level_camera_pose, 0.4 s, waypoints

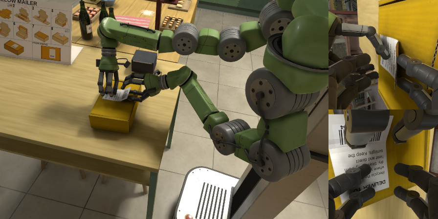R -178 659 756, 1 87 -50, -15 -49 -86, 30, tips 18 -24 147, 18 23 147, -18 23 147, -18 -20 146. L -99 642 763, -91 41 11, 40 91 -5, 34, tips 18 25 147, 18 -25 147, -18 -25 147, -18 28 147. Base. Camera 1538, 6 70 71, 100 -9 0
R456665439501587450485451414030t500500500i500500500m500500500r500500500 L475661441409541511540591495034t500500500i500500500m500500500r500500500 B500500500

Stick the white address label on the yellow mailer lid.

R456667439503586450484451415038t501492502i500501500r500470504 L477660441409541511540591495034t500499500r500497500
